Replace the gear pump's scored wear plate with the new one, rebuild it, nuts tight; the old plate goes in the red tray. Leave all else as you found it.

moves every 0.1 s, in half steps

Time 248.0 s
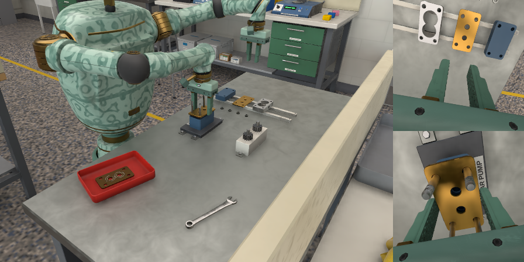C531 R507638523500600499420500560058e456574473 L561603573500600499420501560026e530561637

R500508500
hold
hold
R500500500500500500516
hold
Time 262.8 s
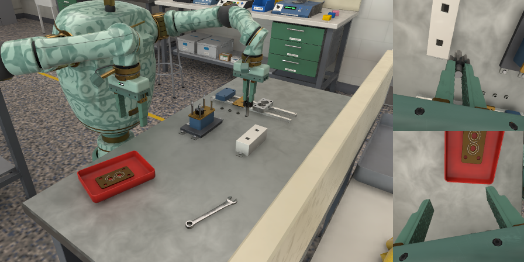C531 R456604447499600500421499561074e386555430 L545614504501600498420502560011e535558575

L407492560e511472564
L405494559e507472555
L405496559
L406496561
L409498559
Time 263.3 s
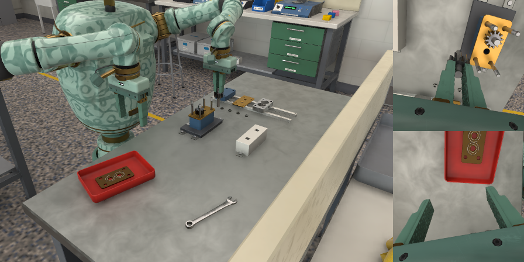C531 R456604447499600500421499561074e386555430 L520613519501600498420502560011e536551589

L422510550
L441522538502500504500
L466530520
L488530507
L496518502
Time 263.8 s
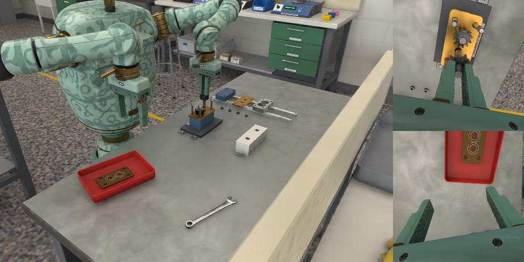C531 R456604447499600500421499561074e386555430 L510619526499600499420500560011e537551592

hold
hold
L500498500
L500500500
L500504500500502500500
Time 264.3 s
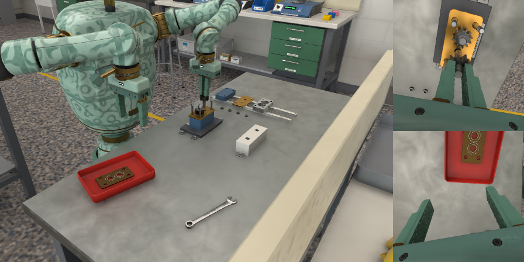C531 R456604447499600500421499561074e386555430 L510620526499600499420500560011e537552592

L500510500500504500500
L500512500
L498510501
L498506501
hold
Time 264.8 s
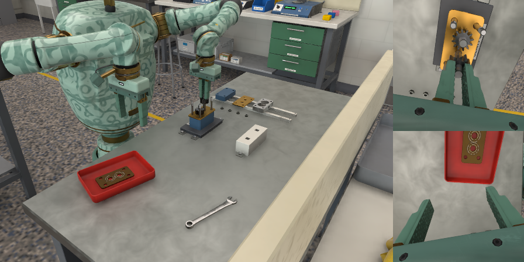C531 R456604447499600500421499561074e386555430 L510623526499600499421500561011e538554592

hold
hold
L498510501
L498520501
L498522501
L498516501
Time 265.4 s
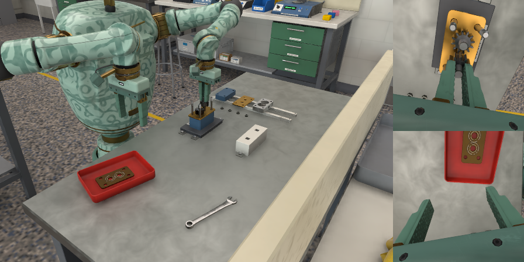C531 R456604447499600500421499561074e386555430 L510626526499600499421500561011e538556591

L498508501
hold
hold
hold
L500508500
L498516501
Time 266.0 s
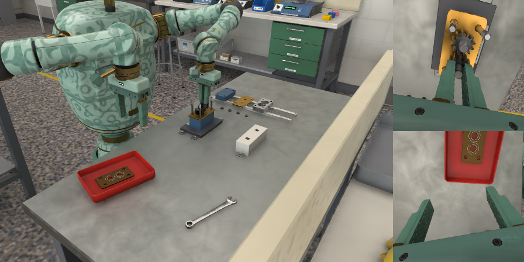C531 R456604447500600500421499561074e386555430 L510628526499600499421500561011e538557591

L498518501
L500514500
hold
hold
hold
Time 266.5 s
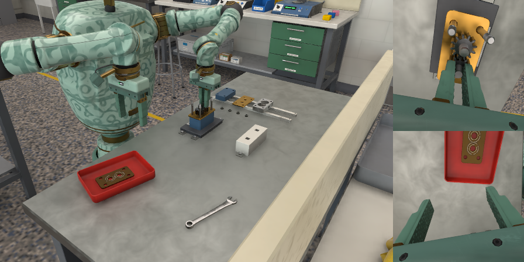C531 R456604447500600500421499561074e386555430 L510631526499600499421500561011e539559590

L500502500500500500515
hold
hold
L499500503
hold
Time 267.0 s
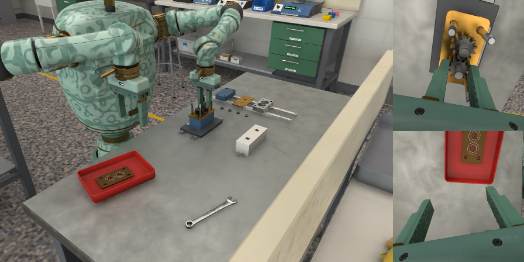C531 R456604447499600500421499561074e386555430 L510631526499600499421500561026e539560590

hold
hold
L500484500
L500468500
L498456501
L502450504500500500540
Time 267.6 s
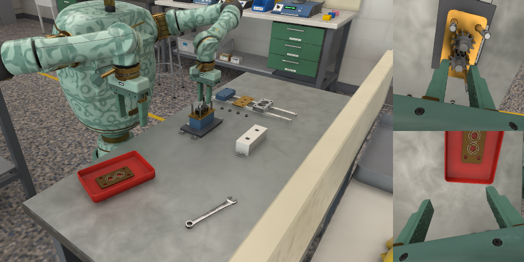C531 R456604447499600500421499561074e386555430 L510626526499600499421500561026e538556591

L524456512499500498540
L549466524500500500538
L573482536
L589496544
L595504547499498498500
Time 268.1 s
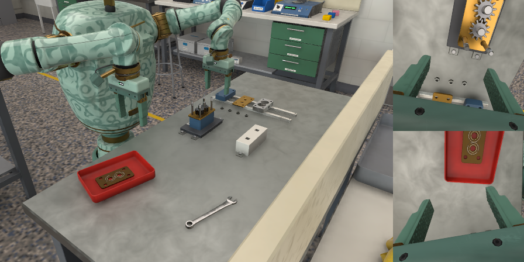C531 R456604447500600500421499561074e386555430 L525619533499600499421500562075e538555604

L597502546
L597502546
L595504547502500499500
L598504548
L597504546
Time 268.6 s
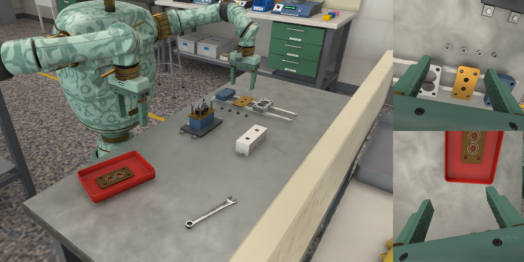C531 R456604447500600500421499561074e386555430 L551619546499600498421500561075e537561618

L592516546501498497500e498512517
L586528543
L569540532
L549550524
L533558515
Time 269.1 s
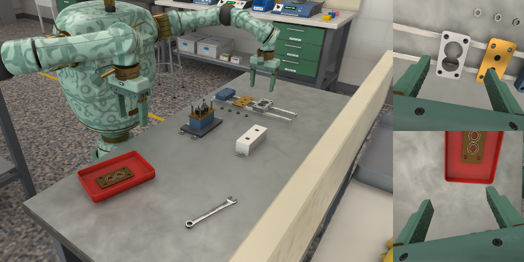C531 R456604447500600500421499561074e386555430 L571628556500600499420500560075e537567620

L521560509
L509556504
L504546503
L500526500
L500508500
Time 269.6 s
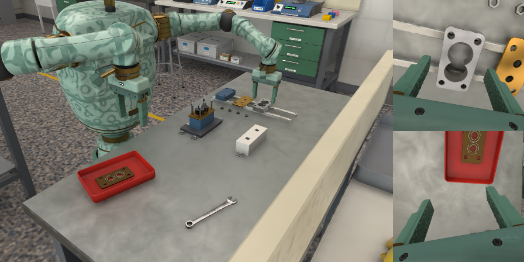C531 R456604447499600500421499561074e386555430 L574641557500600499420501560075e538572619

hold
hold
L498512501
L498524501
L500530500
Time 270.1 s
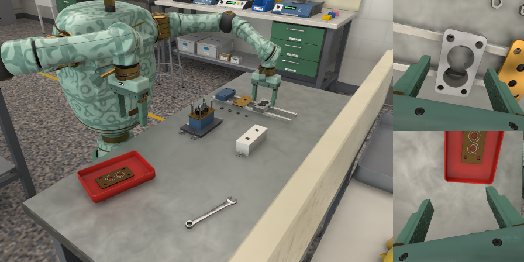C531 R456604447499600500421499561074e386555430 L574645557500600499420501560075e538574619

L500526500
L498514501
L498504501
hold
hold
L500498500500500500460
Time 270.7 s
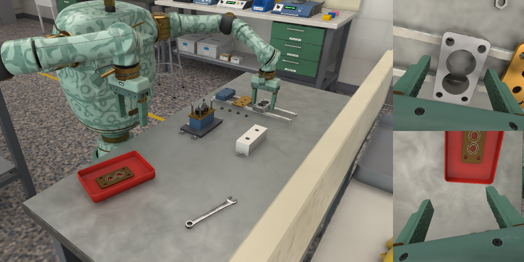C531 R456604447499600500421499561074e386555430 L574648557500600499420501560075e538575618

L500498500500500500460
L500498500500500500460
L498498501500500500490
L498498501500500500490
L500498500500500500490
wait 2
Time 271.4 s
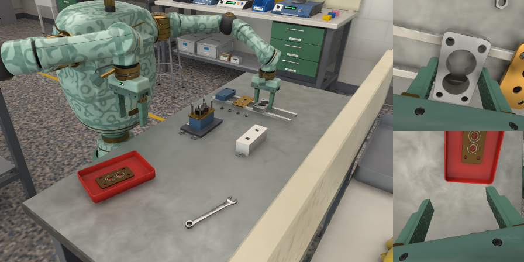C531 R456604447499600500421499561074e386555430 L575648557500600499420501560054e538575618

hold
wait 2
L498478501
L498454501
L492430497e498466505
L483414493
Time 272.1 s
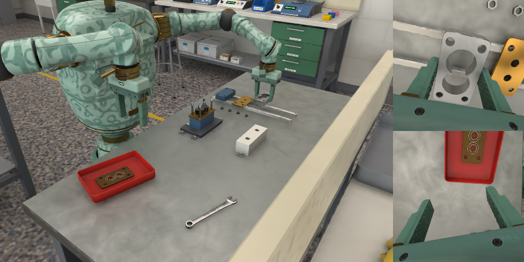C531 R456604447499600500421499561074e386555430 L574637557501600499420501560054e538571619

L469408485
L454414477
L436432468
L420450461
L413468455
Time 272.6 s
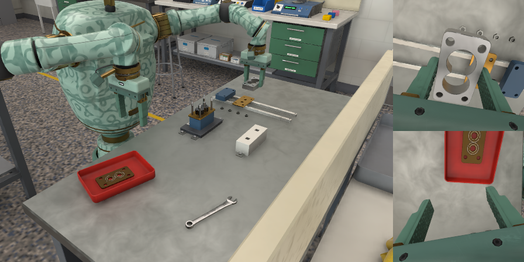C531 R456604447499600500421499561074e386555430 L558619549501600499420501560054e537562619

L410482454
L408492454e504476469
L405496453
L405496453
L408496454
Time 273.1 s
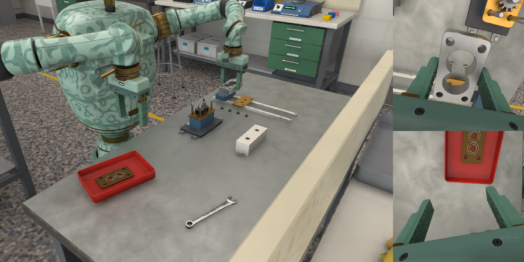C531 R456604447499600500421499561074e387555430 L533617536501600499420501560054e538557610

L408496454
L408496454
L409496455
L418498460
L439508471
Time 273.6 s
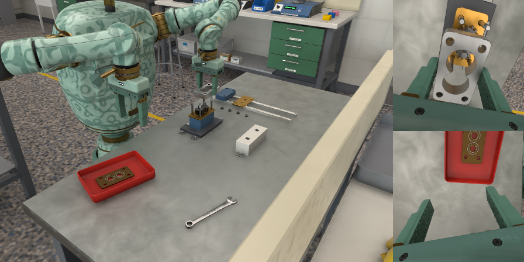C531 R456604447499600500421499561074e387555430 L511617524501600499420501560054e537551593

L464516483
L483514493
hold
hold
hold
L500504500
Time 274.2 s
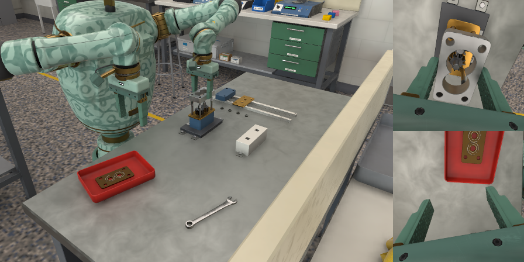C531 R456604447499600500421499561074e386555430 L507620523500600499420501560054e537552588

L500510500
L499512503
L499510503
L498506501
hold
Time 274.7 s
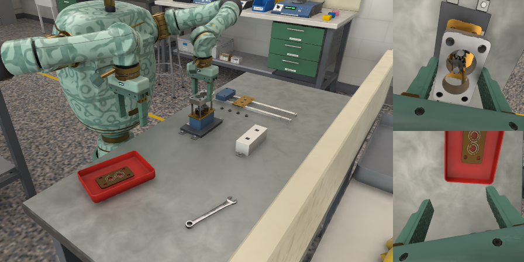C531 R456604447499600500421499561074e386555430 L507623523500600499420501560054e537553588

hold
hold
L500516500
L500536500
L501546502
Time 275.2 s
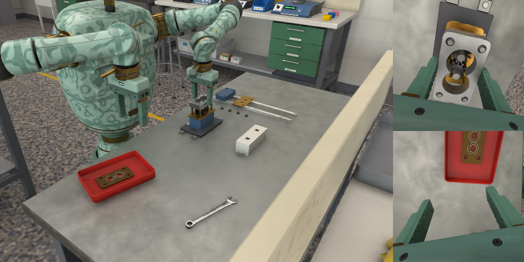C531 R456604447499600500421499561074e386555430 L508628523500600499420501560054e538556587

L499544503
L498536501
L498526501
L498512501
hold
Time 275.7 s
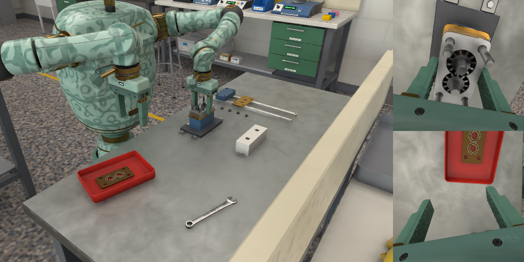C531 R456604447500600500421499561074e386555430 L508635523500600499420501560054e539562586

hold
L500500500500500500520
hold
hold
hold
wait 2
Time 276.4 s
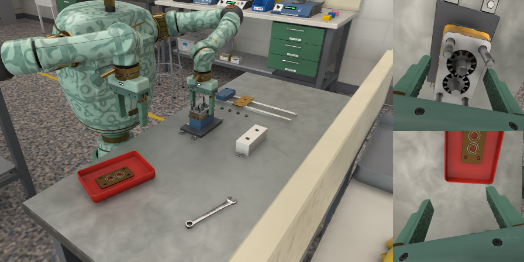C531 R456604447499600500421499561074e386555430 L508635523500600499420501560074e539562586

L498476501
L498452501
L498438501
L503434505
L520444521
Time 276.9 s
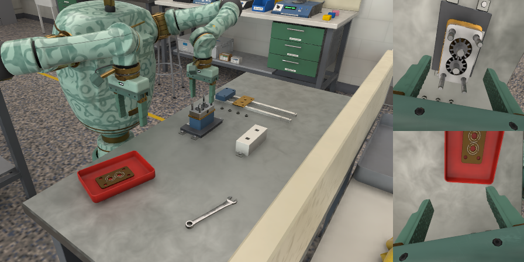C531 R456604447500600500421499561074e386555430 L508622524500600499420501560074e537554588

L538462539
L558484558
L570498572
L575502578
L575502578
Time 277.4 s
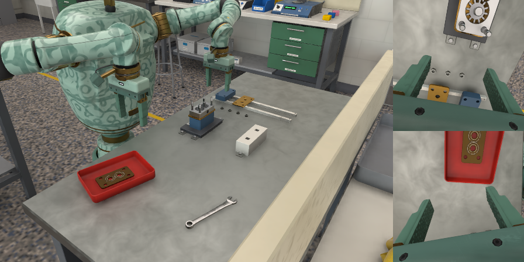C531 R456604447500600500421499561074e386555430 L525619541500600498420501560074e538556610

L575504578
L577506577
L577510577e480524574
L574516576e477522564
L568528568
